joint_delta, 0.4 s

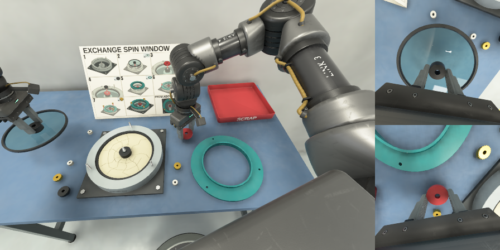R joints 107 23 -117 110 -67 9 -30, 494 -179 41, -1 0 -100, -41 91 0, 50. L joints 109 18 -128 51 -76 34 15, 670 323 114, 0 0 -100, -96 28 0, 40. Torso joints 653. Base. Camera 124 -31 527, 62 -26 -74, -39 -92 0

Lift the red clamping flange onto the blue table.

R470495490492511467501490 L502502501503499499501490 B500500500
